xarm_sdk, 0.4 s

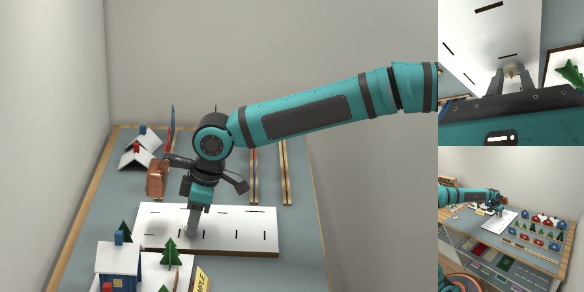R 661 -222 41, 20 -5 -98, 26 97 0, 32. Base. Camera 916 1109 893, -21 -88 -44, -98 22 2
arm.set_servo_cartesian([661.3, -221.8, 41.2, 180.0, 12.2, 164.9])
arm.set_gripper_position(246)
base.move(0.0, 0.0, 0.0)

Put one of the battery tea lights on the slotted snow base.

arm.set_servo_cartesian([661.4, -221.7, 45.5, 180.0, 12.1, 164.9])
arm.set_gripper_position(362)
